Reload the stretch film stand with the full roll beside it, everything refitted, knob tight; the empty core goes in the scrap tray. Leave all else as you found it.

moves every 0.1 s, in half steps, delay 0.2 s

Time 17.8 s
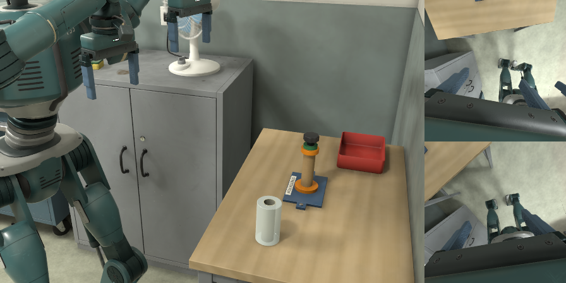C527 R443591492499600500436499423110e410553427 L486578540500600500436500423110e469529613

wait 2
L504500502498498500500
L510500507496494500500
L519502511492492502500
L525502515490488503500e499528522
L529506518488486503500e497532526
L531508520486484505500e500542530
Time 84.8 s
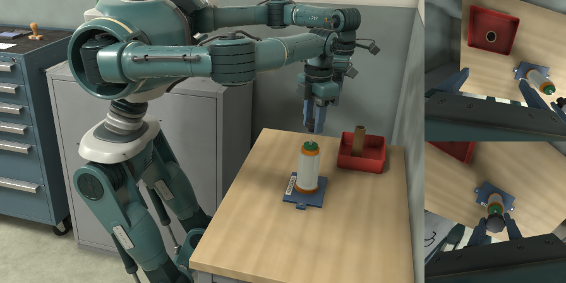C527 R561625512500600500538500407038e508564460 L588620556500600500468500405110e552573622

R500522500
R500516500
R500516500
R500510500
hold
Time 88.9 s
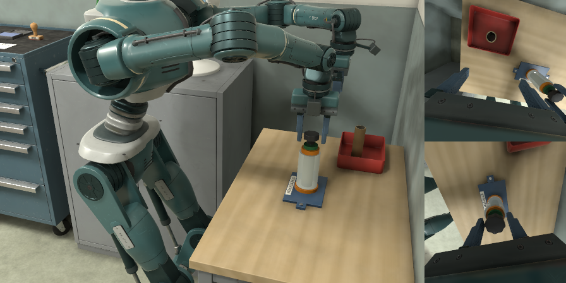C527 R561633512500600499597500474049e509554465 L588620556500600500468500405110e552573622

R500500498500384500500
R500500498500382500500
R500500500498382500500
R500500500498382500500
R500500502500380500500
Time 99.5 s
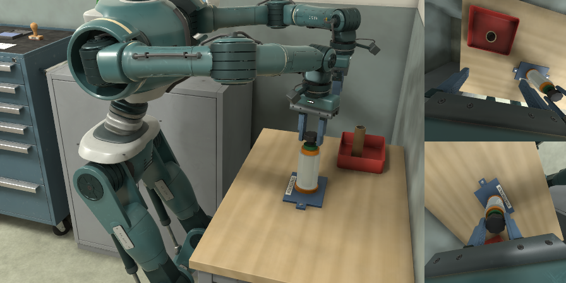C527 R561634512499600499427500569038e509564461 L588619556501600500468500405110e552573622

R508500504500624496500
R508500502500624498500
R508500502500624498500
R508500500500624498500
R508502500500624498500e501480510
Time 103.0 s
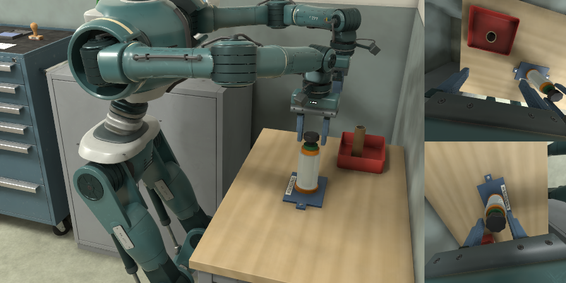C527 R561634512500600500404500529049e509565461 L588620556500600500468500405110e552573622

R500500500500382500500
R500500500500380500500
R500500500500380500500
R500500500498386500500
R500500500498410500500
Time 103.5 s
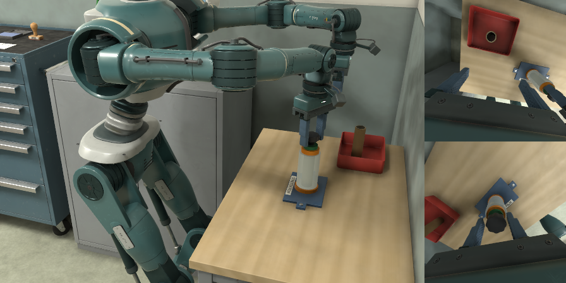C527 R561634512500600500429500430049e509567460 L588620556500600500468500405110e552573622

R500500500500438500460
R500500500500468500460
R500500500500490500460
R500500500500500500460
R500500500500510500500
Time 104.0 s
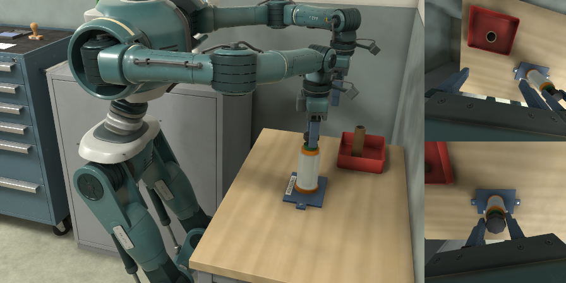C527 R561634512500600499492499400040e509569460 L588620556500600500468500405110e552573622

R500500500500550500500
R500500500500594500500e498488500
R500500502502618500500
R500500502502624500500
R500500502502624500500
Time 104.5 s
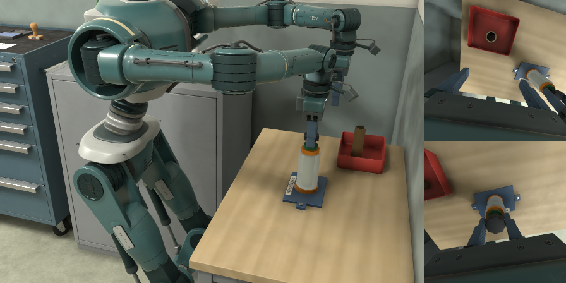C527 R561634512500600499459499409038e509568460 L588620556500600500468500405110e552573622

R502500504502624500500
R502500504502624500500
R502500504502622498500e502486506
R502500504502624498500
R504500504502624498500
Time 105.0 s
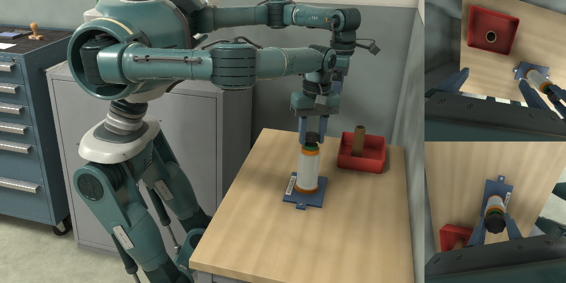C527 R561634512499600499400499497038e509566460 L588619556501600500468500405110e552573622

R504500504502624498500
R506500504500624498500
R506500504500622498500
R506500504500624498500
R506500502500624498500e500484506
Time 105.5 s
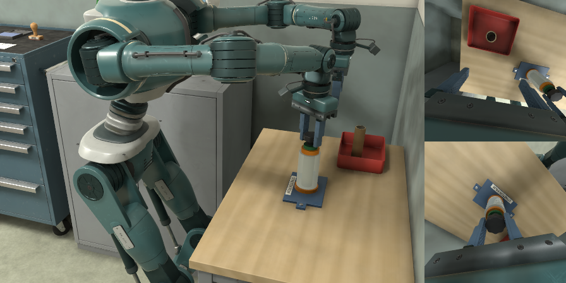C527 R561634512499600499454500589038e509563461 L588619556501600500468500405110e552573622

R508500502500624498500
R508500502500622498500
R506500500500624498500
R506500500500624498500
R506500500500624498500e498480508
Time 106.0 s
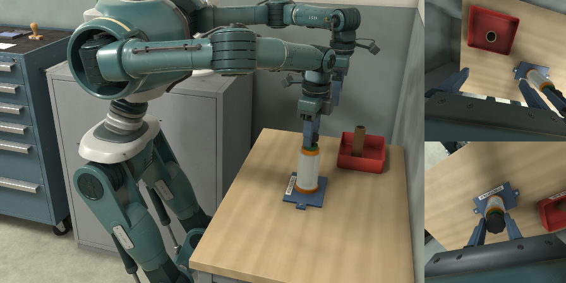C527 R561634512499600500569501573038e509559462 L588619556501600500468500405110e552573622

R506500500500624498500
R504500498500614500500
R504500498500576500500
hold
hold
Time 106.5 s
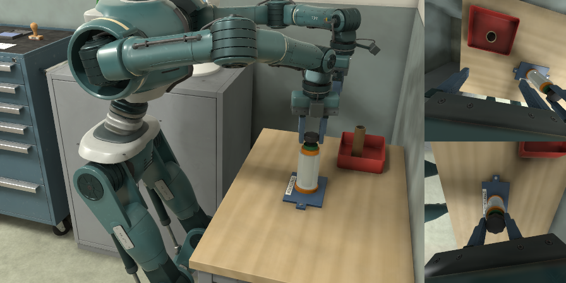C527 R561634512499600500598501483038e509556464 L588620556500600500468500405110e552573622

hold
R502500498500500500511
hold
hold
hold
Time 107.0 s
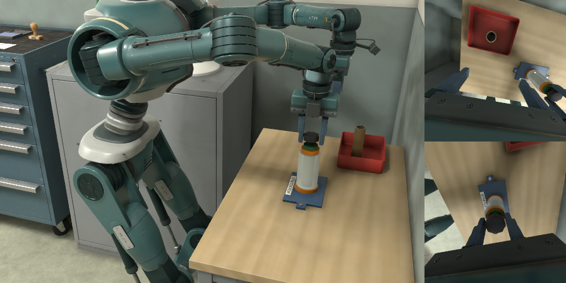C527 R561634512499600500595500470046e509555464 L588620556500600500468500405110e552573622

R500500500500476500500
R500500500500432498500
R500500500500400498500
R500500500498388500500
R500500500498386500500
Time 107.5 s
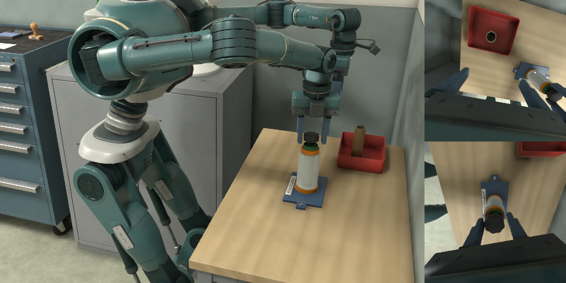C527 R561634512500600500599500511049e509557463 L588620556500600500468500405110e552573622

R502500502500386500500
R500502500500388500500
R500500498500388500500e500508496
R498500500500388500500
R500500500498388500500
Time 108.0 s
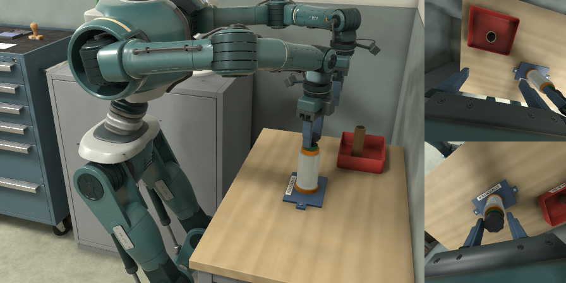C527 R562634512500600500551500586049e509561462 L588620556500600500468500405110e552573622

R500500500498386500500
R500500500500388500500
R500500500500388500500
R500500500500388500500
R500500500500386500500
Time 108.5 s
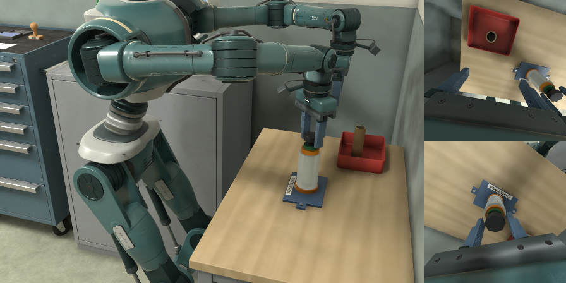C527 R561634512499600499453500588049e509563461 L588620556500600500468500405110e552573622

R500500500500388500500e498504496
R500500500500388500500
R500500500500386500500
R500502500500388500500
R500500500500388500500
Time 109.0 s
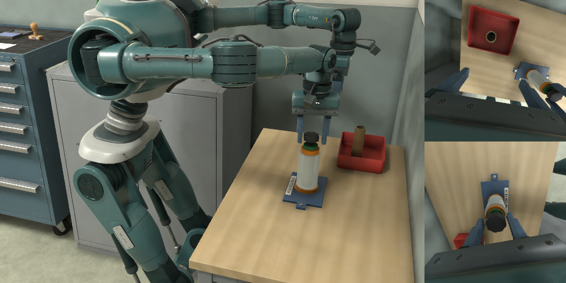C527 R561634512500600499400500506049e509565461 L588620556500600500468500405110e552573622

R500500500500386500500
R500500500500386500500
R500500500500400500500
R500500500500426500500e502496504
R500500500500456500460 Le500494500
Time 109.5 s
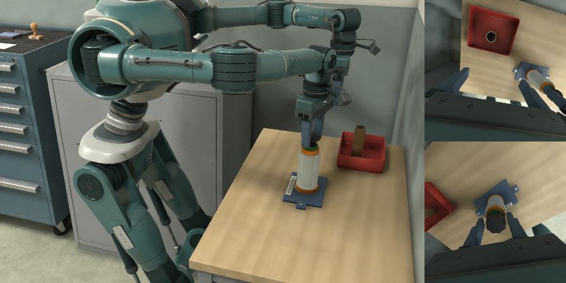C527 R561634512500600500443500418049e509568460 L588620556500600500468500405110e552573622

R500500500500482500460
R500500500500496500460
R500502502500500500460
hold
hold
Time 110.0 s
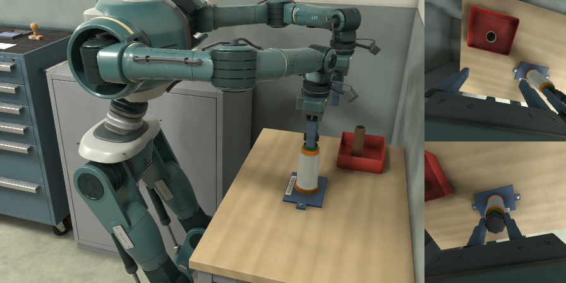C527 R561634512500600500468500405038e509567460 L588620556501600500468500405110e552572622

R500502502500528500500
R500502502500574500500
R500502502500608500500
R500502502500622500500
R500502504500624500500
R502502504500626500500
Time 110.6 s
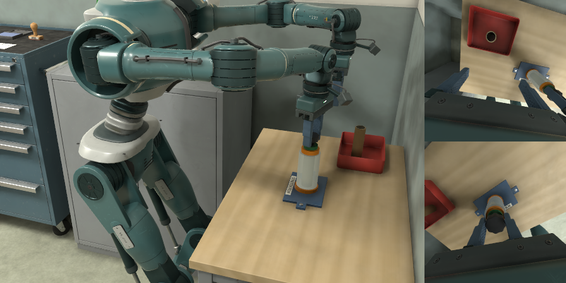C527 R561634512500600500430499429038e509566460 L588620556501600500468500405110e552572622

R502502504500626500500
R502502504502626500500
R504502504502624500500
R504502504502624500500
R506502504502624500500e500486506
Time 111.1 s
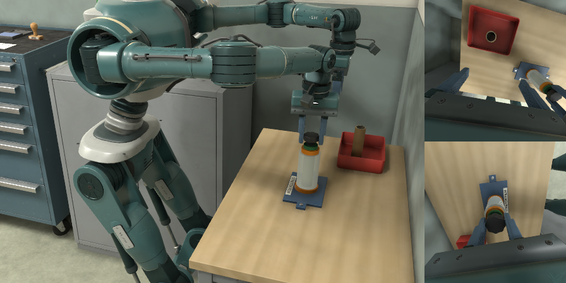C527 R561634512500600499405500532038e509565460 L588619556501600500468500405110e552572622

R506502504502626500500
R506502504502626498500
R506502502502624498500
R506502502502626498500
R508502502502626498500
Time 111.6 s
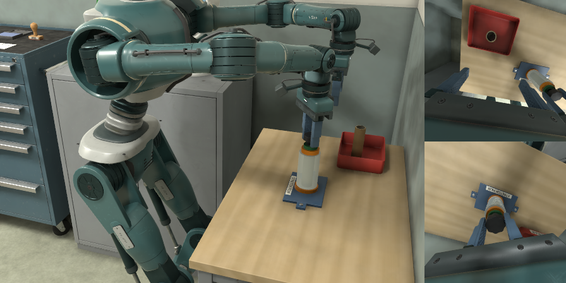C527 R561634512499600499487501599038e509562461 L588619556501600500468500405110e552572622

R508502502502626498500
R506502500500626498500e501482510
R506502500500626498500
R506502500500624498500
R506502500500612498500
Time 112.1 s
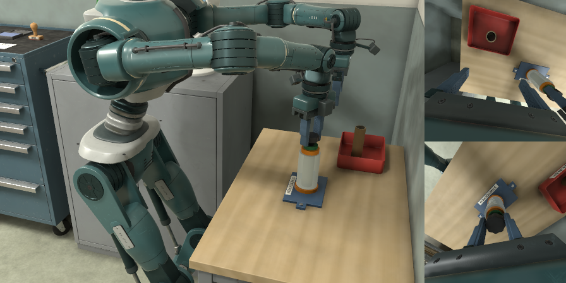C527 R561634512499600499584501554038e509559463 L588620556501600500468500405110e552573622

R504502498502590498500
R504502500502560498500
R504502500500530500500
hold
hold
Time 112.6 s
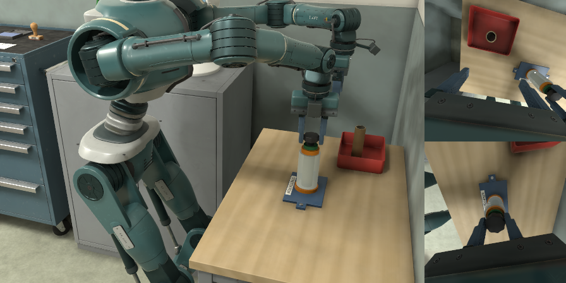C527 R561634512500600499597500476039e509556464 L588620556501600500468500405110e552573622

R504502502502506500516
hold
hold
hold
R498496500500502500540
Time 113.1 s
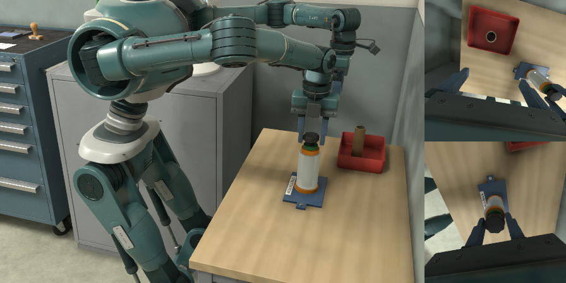C527 R562634512500600500596500472048e509556464 L588620556500600500468500405110e552573622

R498476500500502500540
R498452498500500500540
R496428496498500500538
R489416491
R475416481500500500500
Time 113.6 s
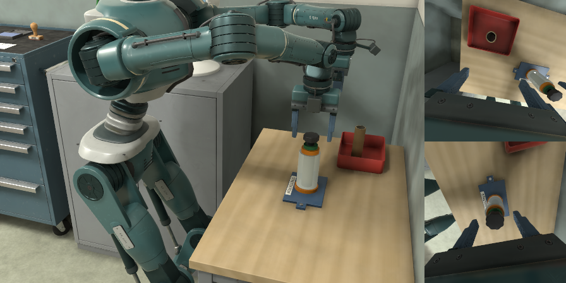C527 R561629512500600500595500470081e508553464 L588620556500600500468500405110e552573622

R462428468
R448452455
R439472447
R443492453
R458502464e464488464
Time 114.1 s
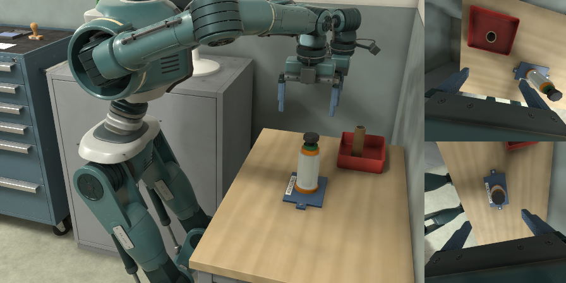C527 R554610506500600499595500470110e499543456 L588620556500600500468500405110e552573622

R479504481
R494500494
hold
hold
hold
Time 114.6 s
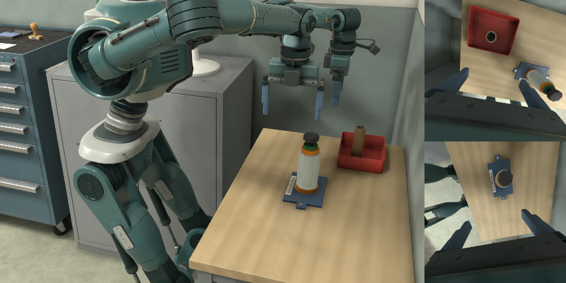C527 R544610498500600500595500470110e491540447 L588620556500600500468500405110e552573622

hold
hold
hold
hold
hold
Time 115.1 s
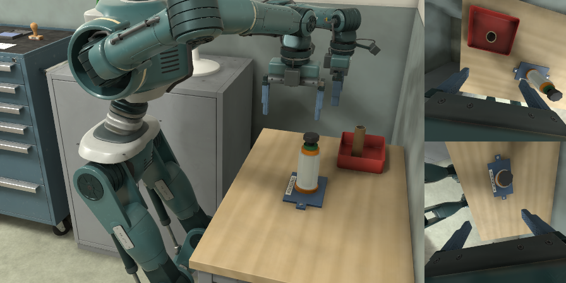C527 R544610498499600499595500470110e491540447 L588620556500600500468500405110e552573622

hold
hold
hold
hold
hold
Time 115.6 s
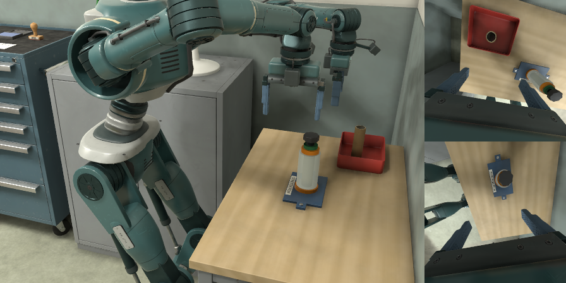C527 R544610498499600499595500470110e491540447 L588620556500600500468500405110e552573622

done
